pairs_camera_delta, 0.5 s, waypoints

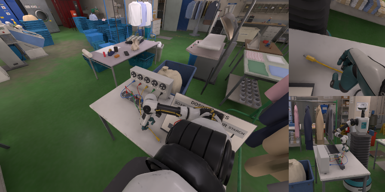R 43 221 700, 41 62 66, -78 62 -10, 14, tips 17 26 107, 17 67 108, 6 44 75, -10 40 67, -21 39 60. Base. Head -49 44. Camera 1515, 0 -72 -70

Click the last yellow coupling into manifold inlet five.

position x=+46 y=+44 z=-22 rotation rx=-23.4 ry=-10.4 rz=-4.6 thumb thumb_x=+0 thumb_y=-1 thumb_z=+1 index index_x=+0 index_y=+0 index_z=+0 middle middle_x=+0 middle_y=+0 middle_z=+0 ring ring_x=+0 ring_y=+0 ring_z=+0 little little_x=+1 little_y=+0 little_z=+0 | base forward=+0 left=+0 turn_left=+0.0
